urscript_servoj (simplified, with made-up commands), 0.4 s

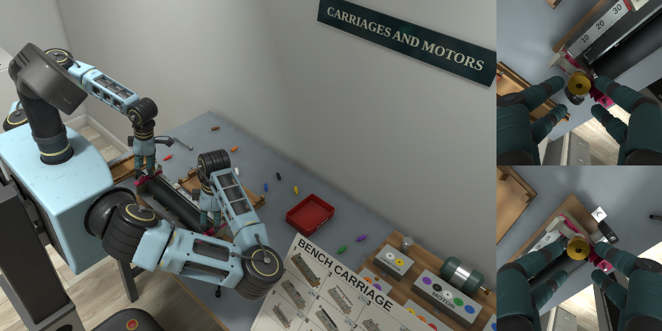R joints 56 51 -62 129 -102 102 24, 346 -148 114, -6 5 -100, -67 -74 0, 33, tips 19 -25 131, 19 24 131, -19 22 130, -19 -22 130. L joints 102 53 -110 129 -88 82 -57, 346 170 114, -7 6 -100, -67 -74 0, 32, tips 19 24 131, 19 -24 131, -19 -22 130, -19 22 130. Torso joints 702. Base. Camera -158 -775 1039, 54 52 -66, 71 -71 3
right: servoj([0.9715, 0.8864, -1.0801, 2.2581, -1.7779, 1.7717, 0.4255])
right: rq_move(181)
right: set_thumb([0.019, -0.025, 0.131])
right: set_index([0.019, 0.024, 0.131])
right: set_middle([-0.019, 0.022, 0.130])
right: set_ring([-0.019, -0.022, 0.130])
left: servoj([1.7792, 0.9180, -1.9142, 2.2543, -1.5361, 1.4274, -0.9943])
left: rq_move(182)
left: set_thumb([0.019, 0.024, 0.131])
left: set_index([0.019, -0.024, 0.131])
left: set_middle([-0.019, -0.022, 0.130])
left: set_ring([-0.019, 0.022, 0.130])
set_torso([0.702])
set_base([0.000, 0.000, 0.0000])

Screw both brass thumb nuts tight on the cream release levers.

right: servoj([1.0450, 0.9032, -1.1520, 2.2539, -1.7529, 1.8178, -0.6388])
right: set_thumb([0.019, -0.024, 0.131])
right: set_index([0.019, 0.025, 0.131])
right: set_middle([-0.019, 0.024, 0.131])
right: set_ring([-0.019, -0.024, 0.131])
left: servoj([1.7746, 0.9263, -1.9067, 2.2545, -1.4944, 1.3522, 0.0636])
left: set_index([0.019, -0.025, 0.131])
left: set_middle([-0.019, -0.024, 0.131])
left: set_ring([-0.019, 0.023, 0.131])
set_torso([0.701])
set_base([0.000, 0.000, 0.0002])
